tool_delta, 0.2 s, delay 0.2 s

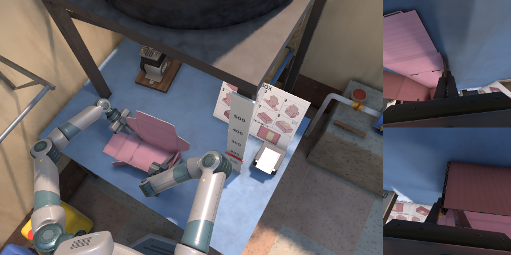R -178 1506 573, 38 59 72, -88 -1 47, 34. L -368 1519 699, 61 70 -36, 51 0 86, 3. Base. Camera 1548, -6 89 44, 100 7 0

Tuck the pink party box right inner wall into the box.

R500499502500501499474 L504498504502501501497 B500500500
